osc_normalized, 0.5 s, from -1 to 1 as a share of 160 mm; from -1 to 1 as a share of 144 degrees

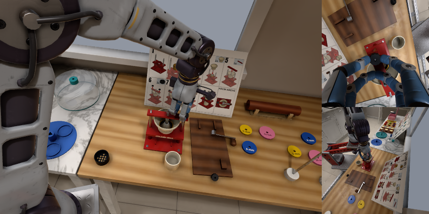R 527 -441 190, -1 0 -100, -77 64 0, 19, tips 17 -17 146, 18 17 147, -18 4 141, -18 -5 141. Base. Camera 126 -239 708, 63 -20 -75, -23 -97 7

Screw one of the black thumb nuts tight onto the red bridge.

[-0.004, -0.003, -0.006, -0.001, 0.000, 0.016, 0.93, 0.000, 0.000, 0.000, 0.000, 0.000, 0.000, 0.000, 0.000, 0.000, 0.000, 0.000, 0.000, 0.000, 0.000, 0.000]
